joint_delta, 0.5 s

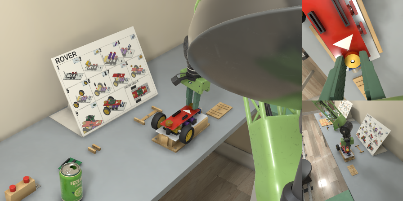R joints 8 42 96 0 43 62, 889 -123 888, 0 0 -100, 94 33 0, 24. Torso joints 570. Base. Camera -384 533 1794, 79 -31 -53, -34 -94 4

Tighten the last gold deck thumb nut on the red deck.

R500501500502500959476
